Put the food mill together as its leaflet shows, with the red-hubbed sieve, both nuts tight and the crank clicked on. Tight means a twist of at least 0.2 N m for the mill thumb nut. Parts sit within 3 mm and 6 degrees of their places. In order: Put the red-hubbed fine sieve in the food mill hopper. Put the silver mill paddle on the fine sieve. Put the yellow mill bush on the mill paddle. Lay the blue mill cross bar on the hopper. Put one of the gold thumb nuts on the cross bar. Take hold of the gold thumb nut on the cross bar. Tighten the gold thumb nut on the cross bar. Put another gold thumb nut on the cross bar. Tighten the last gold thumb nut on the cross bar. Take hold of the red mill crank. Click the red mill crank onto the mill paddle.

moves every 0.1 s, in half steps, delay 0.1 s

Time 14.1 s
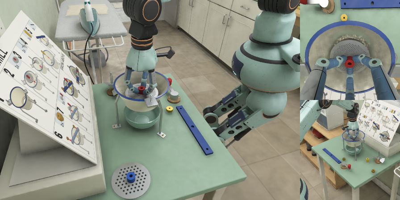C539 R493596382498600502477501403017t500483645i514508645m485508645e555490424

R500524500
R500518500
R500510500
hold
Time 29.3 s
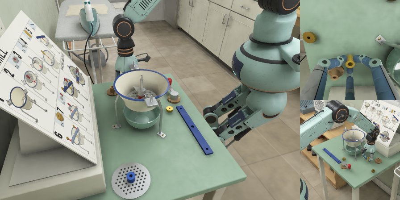C539 R477618425503600493489493401016t500484646i514509645m487507646e541501447

R494408516
R499392503
R505386489500502500500
R511390470500504500500
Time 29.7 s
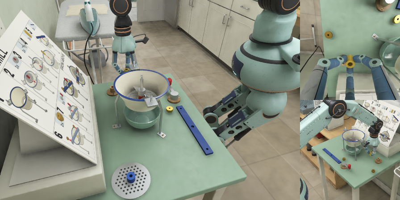C539 R476597427503600493488493401016t500484646i514509645m487507646e548488449

R518400452501506497500
R522410434501508497500i483488489
R528424420500508500500
R534444409500506500500
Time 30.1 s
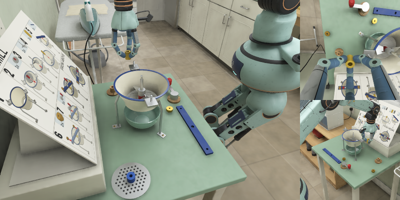C539 R480576416503600493483493402016t500484646i514508645m487507646e556479444

R537462402499506498500
R536476400499506498500
R532484405500504500500
R528498420500504500500
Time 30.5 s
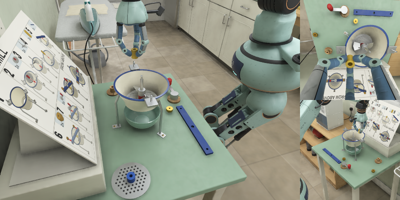C539 R488568394502600493479493402016t500484646i515508645m487508646e560477435

R523514438
R515526461
R508530480
R503520493
